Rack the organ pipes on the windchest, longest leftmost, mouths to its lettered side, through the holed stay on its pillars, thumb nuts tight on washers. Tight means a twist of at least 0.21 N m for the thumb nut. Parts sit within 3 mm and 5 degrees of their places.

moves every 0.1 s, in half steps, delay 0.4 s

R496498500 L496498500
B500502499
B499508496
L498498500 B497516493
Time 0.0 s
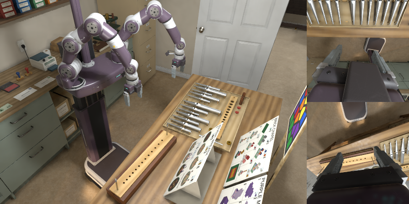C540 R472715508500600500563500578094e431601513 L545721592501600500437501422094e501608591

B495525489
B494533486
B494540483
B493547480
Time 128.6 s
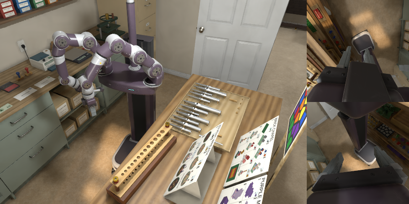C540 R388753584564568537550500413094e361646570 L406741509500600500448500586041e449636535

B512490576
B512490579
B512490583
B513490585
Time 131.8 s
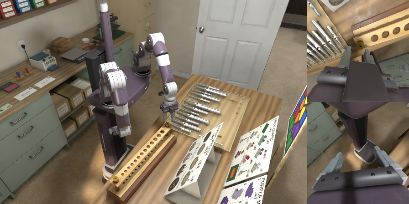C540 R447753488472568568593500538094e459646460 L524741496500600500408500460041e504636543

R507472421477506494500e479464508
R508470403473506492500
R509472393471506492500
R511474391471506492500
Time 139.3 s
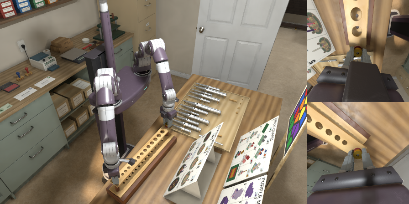C540 R455751400499600500515500401027e447646451 L523750494500600499438501578025e505643538

R498498502500614500500 L498498502500608500500
R498498502500614500500 L498498502500608500500
R498498502500608500500 L498498502500608500500
R498498502500570500500 L498498502500608500500
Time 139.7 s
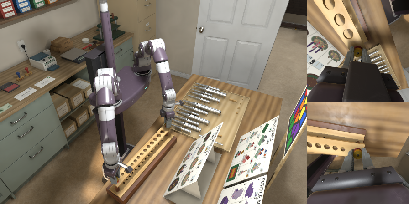C540 R455751400499600500454500411027e447646451 L523751494500600499491501600025e505643538

L498498502500602500500
L498498502500564500500
L498498504500524500500
hold
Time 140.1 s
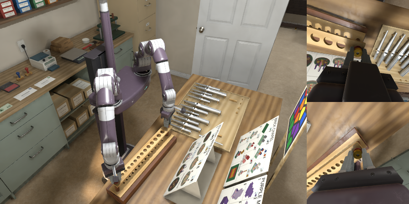C540 R455751399499600501407500462027e447647450 L523751493500600499564500577025e505643538

hold
R498498502500500500510 L498498504500500500512
hold
L500498502
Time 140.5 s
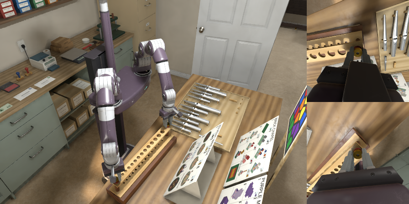C540 R455751399499600501407500464027e447647450 L523751493500600499583500555025e505643538

hold
R500498504500492500500 L500498502500492500500
R500498504498454500500 L498498504500454500500
R498496504498412500500 L498498504500412500500
R498496502500390500500 L498498502500390500500
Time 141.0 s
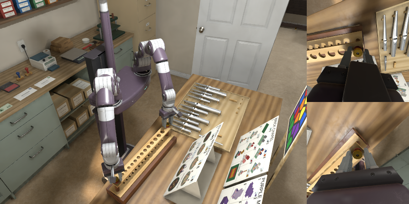C540 R455751399499600501407500464037e447647450 L523751493500600500583500555037e505643538

R498498502500386500500 L500498502500386500500
R500498502500384500500 L500500502500384500500
R500498504500384500500 L500500502500384498500
R500498504500386500500 L498498504500386498500
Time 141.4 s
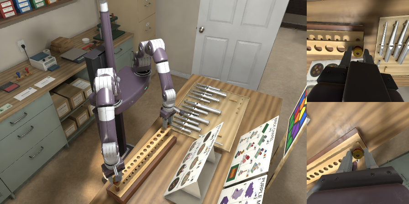C540 R455751400499600500430499429037e447646451 L523751494500600500553500585037e505643539

R498498504500386500500 L498498504500386500500
R498496502500386500500 L498498502500386500500
R498498502500386500500 L500498502500386500500
R500498502500386500500 L500498502500386500500
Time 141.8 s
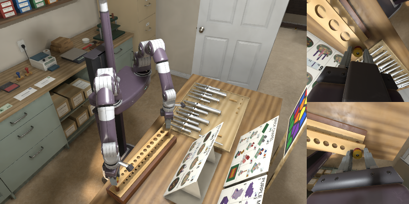C540 R455751399499600500506500400037e448646451 L523751493500600499473501596037e505643539

R500498504500384500500 L500498502500384500500
R498496504500384500500 L498498502500384500500
R498498504500386500500 L498498504498386500500
R498498502500386500500 L498498504498386500500
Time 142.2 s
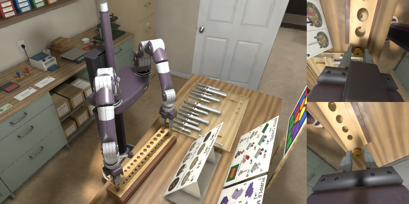C540 R455751399500600500577500437037e447646451 L523751493500600499411501545037e505643539

R500498502500386500500 L498498504500386500500
R500498502500386500500 L500498502500384500500
R498498504500384500500 L500498502500384500500
R498498504500384500500 L498498502500384500500
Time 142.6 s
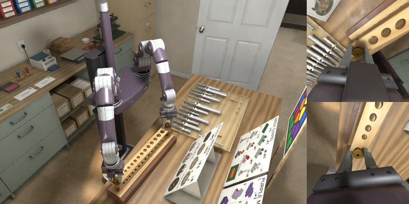C540 R455751399500600500599500515037e447646451 L523751493500600499407500464037e505643539

R498496504498386500500 L498498504500386500500
R500496502498386500500 L498498504500386500500
R498496502500384500500 L500498504500386500500
R498498504500386500500 L500500502500386500500
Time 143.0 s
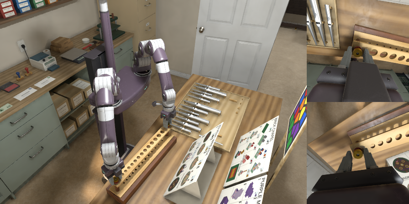C540 R455751399501600501564499577037e447647451 L523751493501600499455499411037e505643539

R498498502498386500500 L498500502500386500500
R500498502498386500500 L498498502500386498500
R500498502500386500500 L498496502500384498500
R498498504500386500500 L498498502498384500500
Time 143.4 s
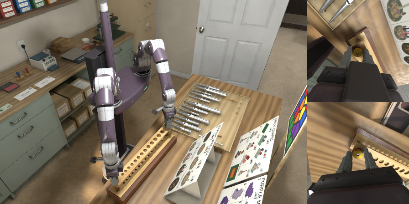C540 R455751400500600501486499599037e447647451 L523750494500600500535500406037e505643539

R498496502500392500500 L500498504498392500500
R498496502498430500500 L500498504500432500500
L500498502500474500500
L498498502
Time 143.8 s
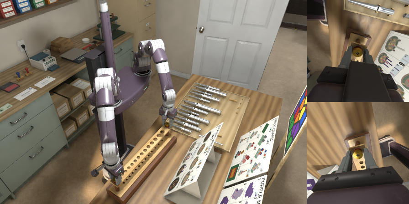C540 R455751399499600501412499548037e447647451 L523751493500600500596500473037e505643539

R500498504500500500477 L498498502500500498477
hold
hold
hold
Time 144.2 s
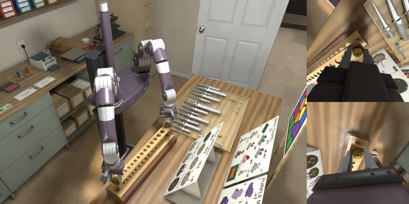C540 R455751399499600500400499508037e447647451 L523751493500600499599500514037e505643539

R498498504500508500500 L500498504500508500500
R498498504500548500500 L500498504500548500500
R498498504500590500500 L500498504500590500500
R498498504500610500500 L500498504500610500500
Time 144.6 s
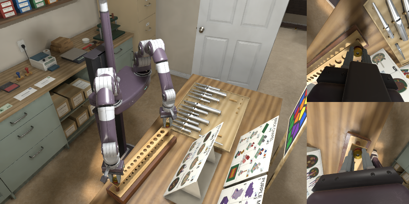C540 R455751399499600500400499508026e448647451 L523751493501600500599500514027e504643539

R498498504500614500500 L500498504500614500500
R500498504500616500500 L500498504500616500500
R500498502500614498500 L500498504500616500500
R500498502500614498500 L500498502500616500500
